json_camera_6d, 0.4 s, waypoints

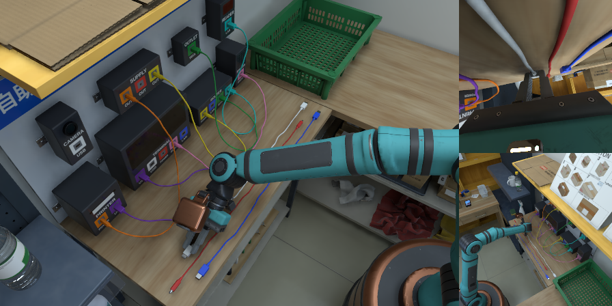R -101 244 947, -45 89 4, 83 44 -35, 16. Camera 906, 0 -63 -78
{"arm": {"position": [-0.101, 0.244, 0.947], "rotation": [0.331, 0.130, 0.935, 0.827, 0.436, -0.354], "gripper": 0.016}}

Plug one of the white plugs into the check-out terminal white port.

{"arm": {"position": [-0.094, 0.191, 0.908], "rotation": [0.424, 0.140, 0.895, 0.715, 0.554, -0.426], "gripper": 0.000}}
